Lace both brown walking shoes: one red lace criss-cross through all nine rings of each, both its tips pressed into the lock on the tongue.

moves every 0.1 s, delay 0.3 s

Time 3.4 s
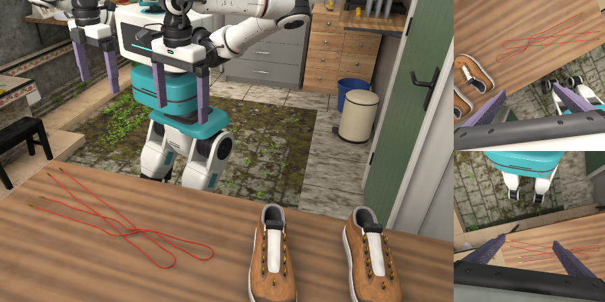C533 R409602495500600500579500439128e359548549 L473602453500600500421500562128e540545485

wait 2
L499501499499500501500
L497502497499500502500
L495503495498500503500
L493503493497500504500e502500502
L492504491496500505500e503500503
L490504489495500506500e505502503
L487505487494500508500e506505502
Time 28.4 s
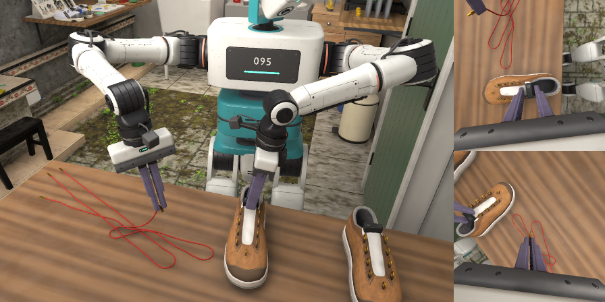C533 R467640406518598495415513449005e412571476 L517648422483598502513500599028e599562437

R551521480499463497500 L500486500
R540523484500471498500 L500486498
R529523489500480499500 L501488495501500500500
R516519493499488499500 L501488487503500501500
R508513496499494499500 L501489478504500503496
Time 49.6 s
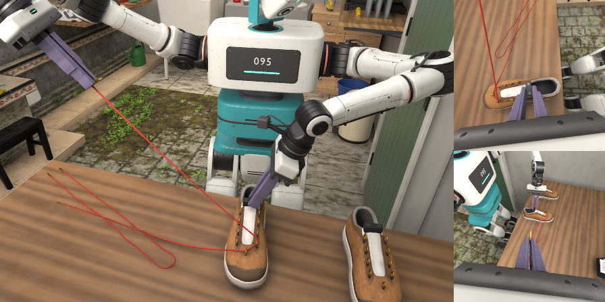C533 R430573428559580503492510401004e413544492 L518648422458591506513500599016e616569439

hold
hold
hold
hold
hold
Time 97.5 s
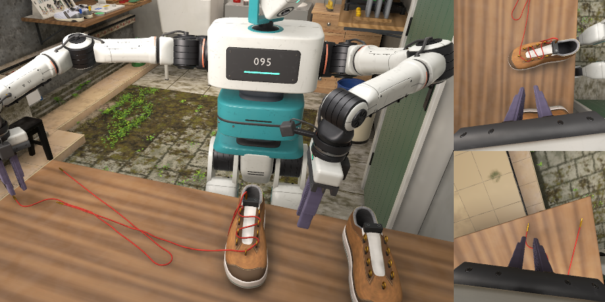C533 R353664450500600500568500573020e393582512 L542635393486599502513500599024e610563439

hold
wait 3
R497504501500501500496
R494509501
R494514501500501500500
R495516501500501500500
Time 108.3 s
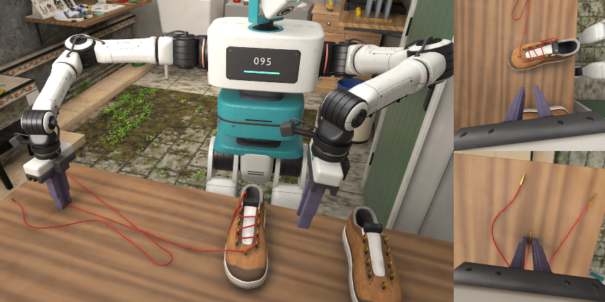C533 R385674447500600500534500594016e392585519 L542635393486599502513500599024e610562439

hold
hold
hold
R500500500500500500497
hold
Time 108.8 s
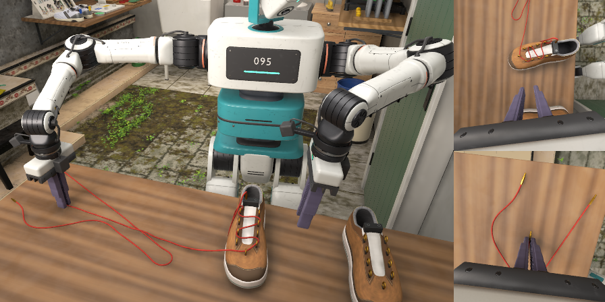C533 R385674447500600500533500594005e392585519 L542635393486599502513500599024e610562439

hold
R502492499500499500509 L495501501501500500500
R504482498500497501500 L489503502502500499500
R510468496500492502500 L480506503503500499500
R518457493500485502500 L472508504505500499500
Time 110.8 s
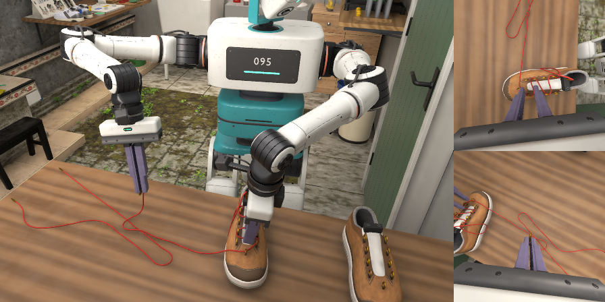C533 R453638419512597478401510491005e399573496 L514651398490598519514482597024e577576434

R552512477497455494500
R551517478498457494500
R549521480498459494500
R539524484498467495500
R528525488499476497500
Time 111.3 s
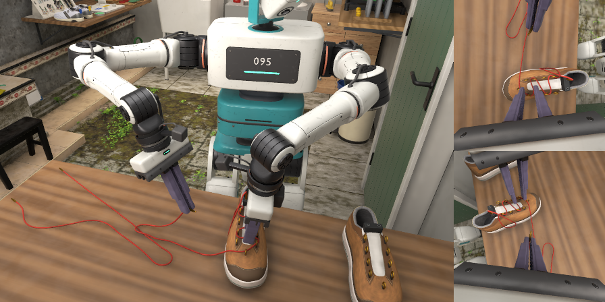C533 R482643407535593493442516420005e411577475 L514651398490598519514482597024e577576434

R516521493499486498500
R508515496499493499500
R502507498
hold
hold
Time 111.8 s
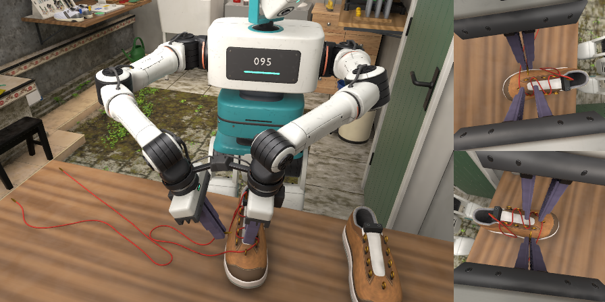C533 R499655401541590510486517403005e432588459 L514651397490598519514482597024e577576434

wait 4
R501503499 L498501499500500500486
R502505498500499500500 L497502499
R503507498 L497502499500500499500
R504506498500499499500 L497502499
R503505498 L497502500
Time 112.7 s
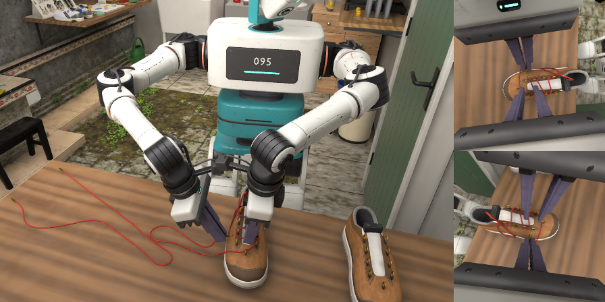C533 R499657401541591510487517402005e433589458 L514651397490598519514482598024e576576434

R502503498 L498502500
R504501499 L498504500
R506499499 L498507500
R508498498 L498509501
R508497498 L498509501
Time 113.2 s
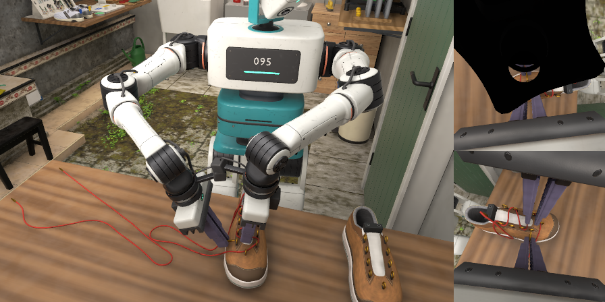C533 R500659399542590511489517402005e435591457 L513652397491598519514482597010e574577434

R506497499 L498507501
R504498499 L499505500
hold
hold
hold
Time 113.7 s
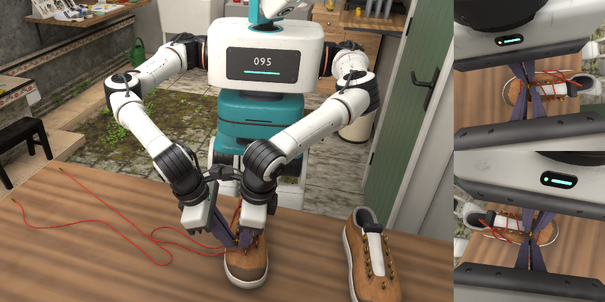C533 R504658399542590511489517402005e437591456 L512656397491598519514482597010e573579434

L500500500500499499490
hold
L500500500500500500500
L500500500
hold
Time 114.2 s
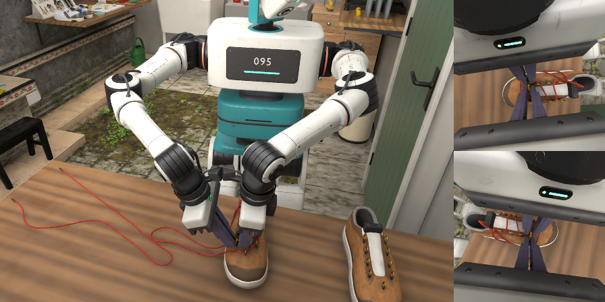C533 R505658399542590511489517402005e438590456 L511657397492598519513482598010e572580435

hold
hold
hold
R501500500500500500510
R501500500500500500505
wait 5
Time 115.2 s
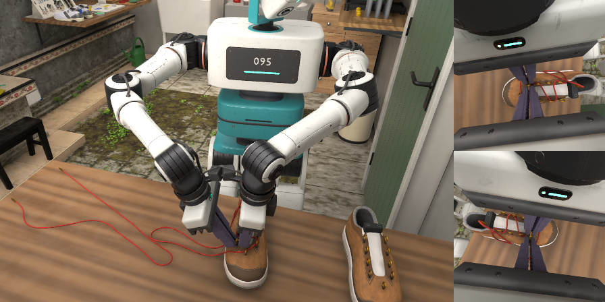C533 R505658399542590511488517402005e438590456 L512657397492598519513482598004e572580435

hold
R499499500500500499500 L501500500
R499496499500501497500 L502499500500500498500
R499493499499501495500 L504497499499501496500
R500490498499501493500 L505496498499501495500
R503488497499502492500 L507495498499501494500
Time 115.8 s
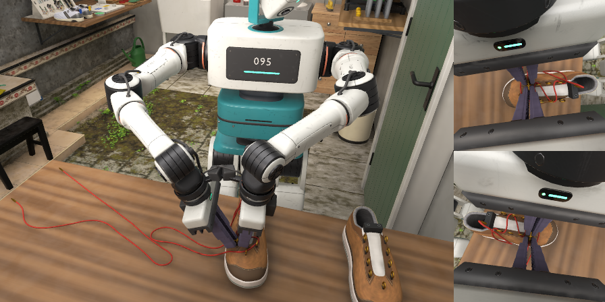C533 R505658399542590511489517402010e438591456 L512657398492598519513482598004e572580435

R507486497499502491500 L507495498499501493500
R509489497499502490500e493502504 L507495498
R511493497499502490500 L508495498500500501500
R511498498499502492500 L509494497501499506500
R512503499 L508494498502498510500
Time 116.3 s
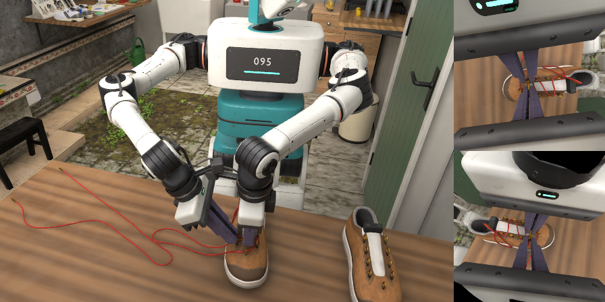C533 R506652398554584508488517402010e433592458 L515655397501598518513482598004e568578436

R509506500 L505495499502499509500
R505506500 L503497499501500505500
R501505500 L500499500
R500504501
hold
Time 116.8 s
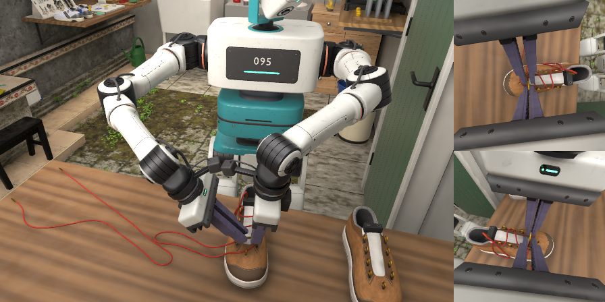C533 R512652397563578505487517402010e433594459 L519652395491598519513482598004e579576434

R500501500
hold
R500500500500500500490
hold
hold
hold
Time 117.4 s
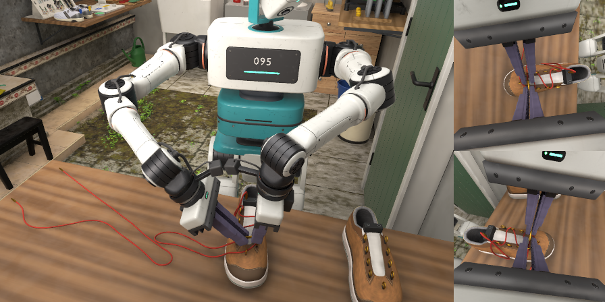C533 R512654397563578505487517402010e433595459 L519652395490598519513482597004e580576434

hold
hold
L500500500500500500510
L500500500500500500506
hold
hold
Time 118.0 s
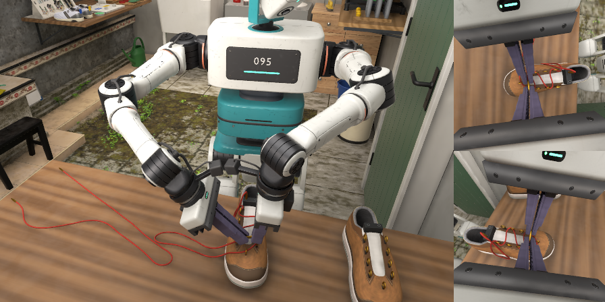C533 R512654397563578505487517402004e433595459 L519652396490598519513482597004e580576434

hold
hold
R500497500 L501497500
R500492500 L503492500
R500489501501500502500 L505488500500499501500
R500488502502499506500 L506488501501499503500
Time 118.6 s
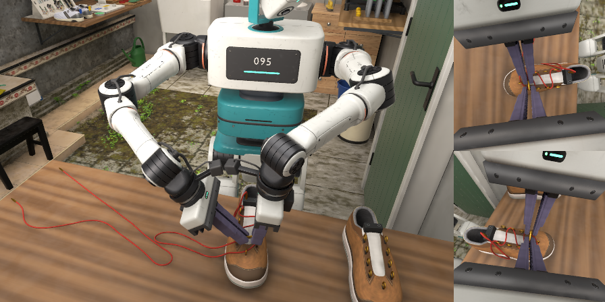C533 R512653397563578505487517402004e433595459 L519652396490598519513482597010e580576434

R500489504503497510500 L508491503502499506514
R501493506504496514500 L509496505503498509500
R501496506504496516500 L508499506503498510500
R500498506504497517500 L507501506504498510500
R499500507504497517500 L506503506504498510500
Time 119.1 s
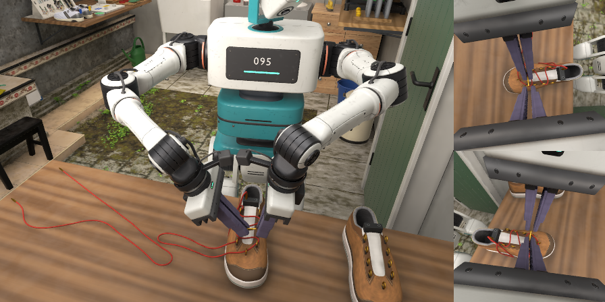C533 R512648398554583510488519403004e436590457 L522646396484596521513481597010e586574434

R499504507504496517500 L505506506504498510500
R500506506504496515500 L504507506503498509500
R500507505503497514500 L503507505503498508500
R500506504503498511500 L502505504503498507500
R500504503502499507500 L502504503502499505500
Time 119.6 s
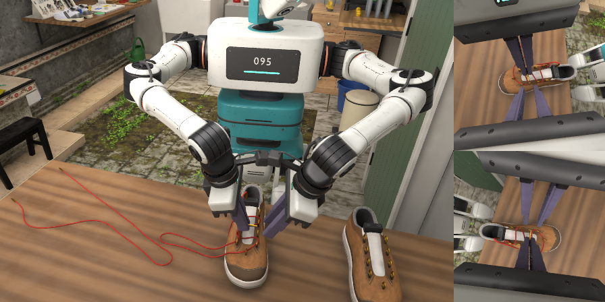C533 R512648402525595519488523403004e451582451 L525648400465590526513478597024e601578434

R500502502501499504500 L501502502
hold
hold
hold
R500500500
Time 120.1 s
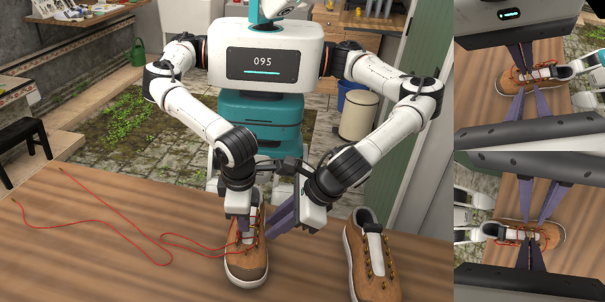C533 R512650403510597523488525404004e462581449 L526650401457586527513476596024e608582435

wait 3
R500501500499499505500 L498501500501498506486
R499502499499498511500 L497503501501497511500
R500502499499496515500 L497504502502496514500
R500502499499496516500 L496504502502496515500
R499501500499497513500 L496503502502497513500
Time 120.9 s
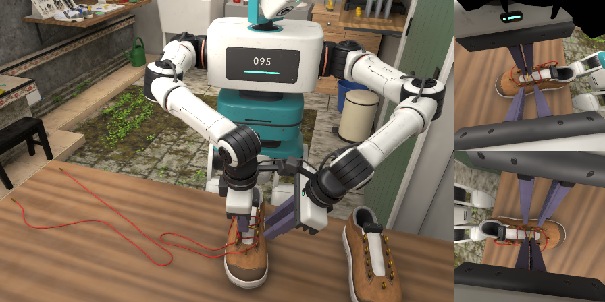C533 R512651403505597523487523404004e464580449 L525651401451583527513476596024e610583436

R500501500500498508500 L497502501501498508500
R501502500501500501500 L498504501500499501500
R504504500501501495500 L498505501499501495500
R506505500501502490500 L499506501499502491500
R507505500501503488500 L499505500499503488500
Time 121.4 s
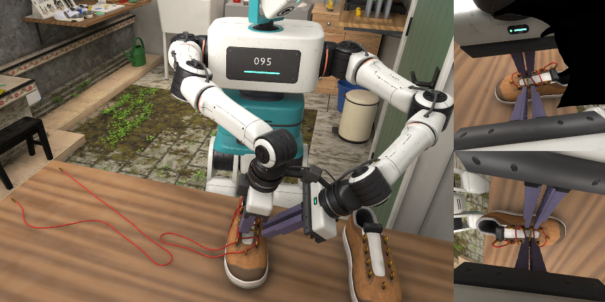C533 R512652403483596522488520403004e480580450 L524652402434571526512476596010e618592439

R507505500500503488500 L499505500499503488500
R507504500500502488500 L500505500498503489500
R505503500500502491500 L500504500498502491500
R503502500500502494500 L500502500499501494500
hold
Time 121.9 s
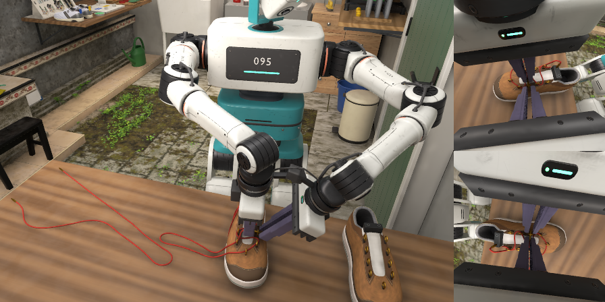C533 R515654403502597523488523404004e472582449 L523655403449582527512476596010e611588436

R501500500500500499500
hold
L500500500500500500490
hold
hold
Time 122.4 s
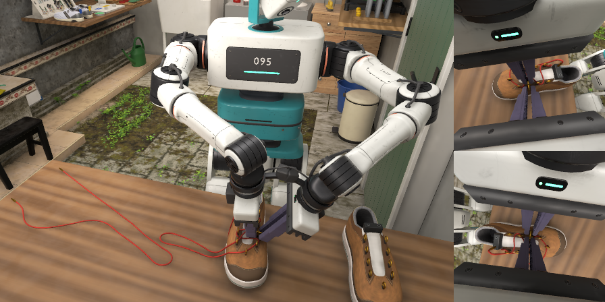C533 R516655403510597523488524404004e467583449 L523656403456586527512476596010e607585435

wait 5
R500500500500500500510
R500500500500500500506
hold
hold
hold
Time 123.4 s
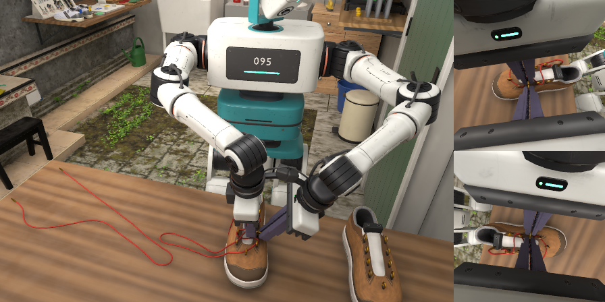C533 R516655403510597523488524404004e467583449 L523656403456586527512476596004e607585435

hold
R500499500
R499496499 L502500500
R499492498 L504501500
R500490498 L506501499
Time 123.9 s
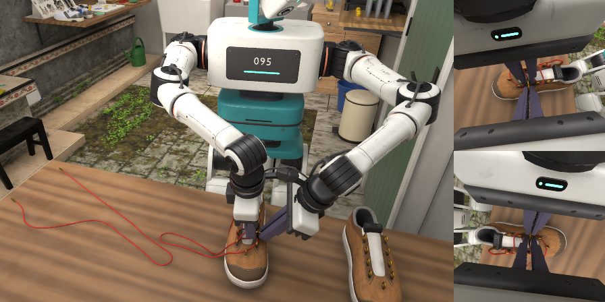C533 R516655403510597523488524404010e467583449 L523656403456586527512476596004e607585435

R504490497 L508502499
R509491496500500499500 L508502499
R513495497500501498500 L508501499
R514500498499501498500 L509499499500501499500
R513504499499500498500 L510497498500501498500
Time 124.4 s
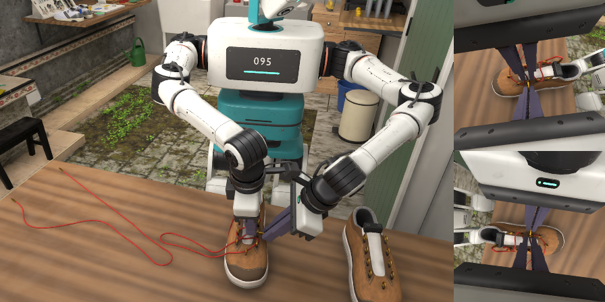C533 R517651402510597523488524404010e468582449 L526657402456586527512476596004e609585435

R511506500500500499500 L510494496499500497500
R508507500 L507494497
R504507501 L503497499500500499500
R501506501
R500504501
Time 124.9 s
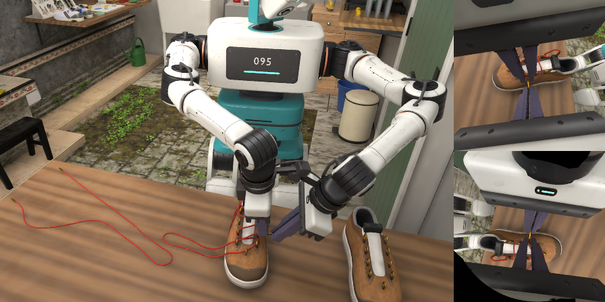C533 R523651401513596523488524404010e474583449 L531656401458587527512476596004e611584436

R500502500
R500501500
hold
R500500500500500500490
hold
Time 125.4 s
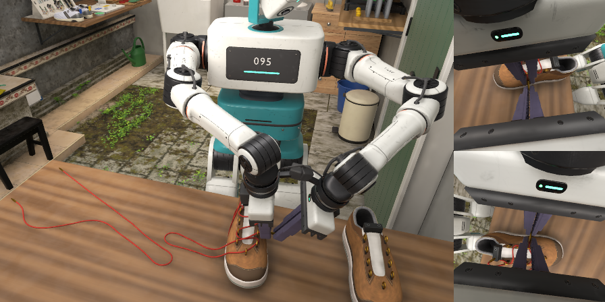C533 R525653402513596523488524404010e475584449 L531655401459587527512476596004e611584436

R500500500
hold
L500500500500500500510
L500500500500500500506
hold
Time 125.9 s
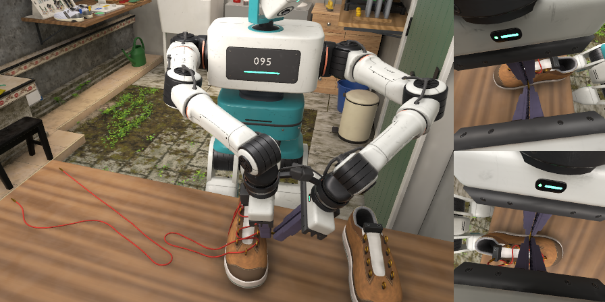C533 R525654402513596523488524404004e475584449 L531655401459587527512476596004e611584436

hold
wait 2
R500499500 L500499500
R500495500 L502494500
R499491500 L503489500
R495488502500501498500 L501486501500501498500
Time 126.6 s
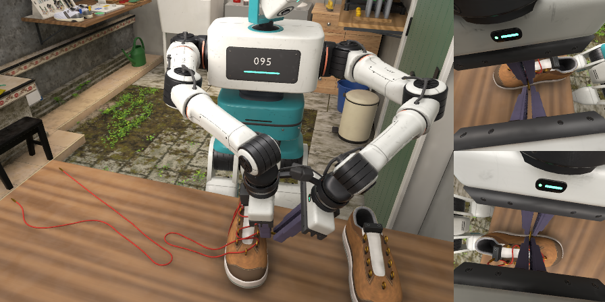C533 R525654402513596523488524404004e475584449 L531655401459587527512476596010e611584436

R490488505499501495500 L497486502499501495515
R484491507499502492500 L492489505499502492500
R480494509500502491500 L488492506499502491500
R478496509500502490500e452498509 L487494507499503490500
R478498510499502490500e453501512 L487494507499503490500e472485497
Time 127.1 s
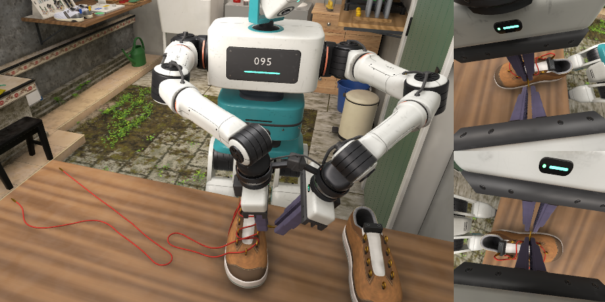C533 R521649403518596521488523404004e467581449 L531649402463589526512476596010e610580436

R478499510499502490500 L486495507499502491500
R478501509499503490500 L485496507499502491500
R477503507500503491500 L485498507499503490500
R478504507499502491500 L485499507499503491500
R482506507499501492500 L487500506499502492500
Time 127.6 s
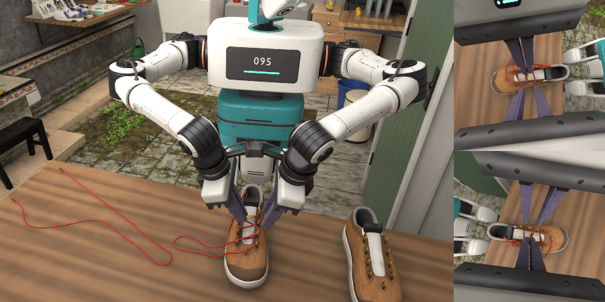C533 R510647408536592518488524404004e441582454 L524645405481595526512476596025e597573434

R488506506500501494500 L489501504499501494500
R494506504 L493502502499501497500
R499505503 L496503501
R501504502
L499501500
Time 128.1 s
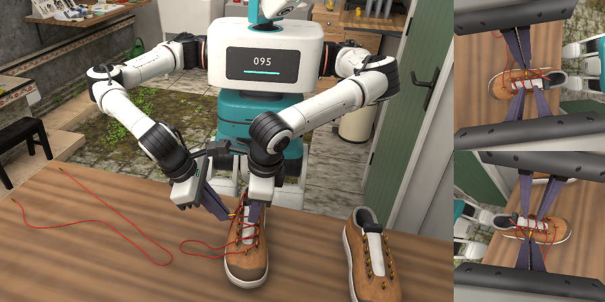C533 R500650411549586515488524404004e425587463 L517645408496597525512476596025e581571434

hold
hold
hold
hold
hold
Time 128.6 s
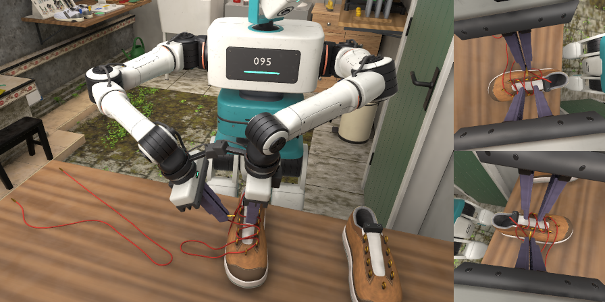C533 R500651412549586516488525404004e424588463 L516646409496597525513476596025e580571435

R502502500 L499501500500500500485
R503504500 L497502500
R503506499500501500500 L496502501
R503506499 L496502501
R503504500 L497502501
R502503500 L498502501
R504501499 L498504501
R506500498 L498507501
